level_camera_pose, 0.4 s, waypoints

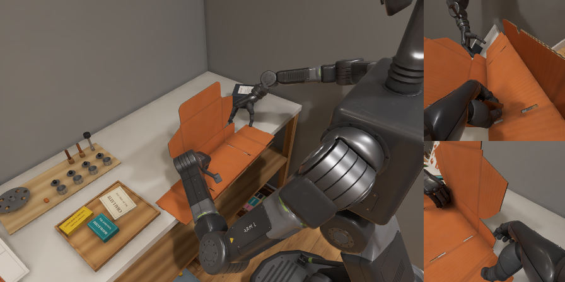R 93 756 1014, -10 91 -41, -98 -2 20, 73, tips 15 3 124, 21 91 126, 4 91 125, -12 92 122, -27 91 108. L -82 800 755, -20 96 20, -46 8 -88, 0, tips 18 -38 124, 23 -50 125, 5 -49 124, -12 -48 121, -27 -50 108. Base. Camera 1639, -3 64 76, 100 5 0
R523689504490591459402498520073t500500500i500500500m500500500r500500500l500500500 L479700439480596520454508412000t500500500i500500500m500500500r500500500l500500500 B500500500

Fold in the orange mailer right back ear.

R529690488489596474403495523072i500500499l500502499 L480705438480596517454507412000t502471487i497516492m500505497r500502499l501501500
